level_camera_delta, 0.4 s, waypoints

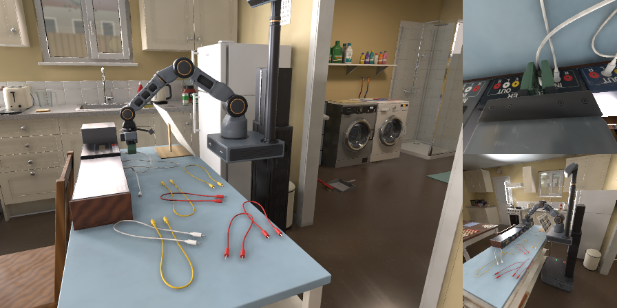R -486 394 1381, 1 100 1, 40 0 -92, 10. Base. Camera 472, 0 28 96, 100 -1 0

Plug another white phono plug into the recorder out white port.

R471502564500500500490
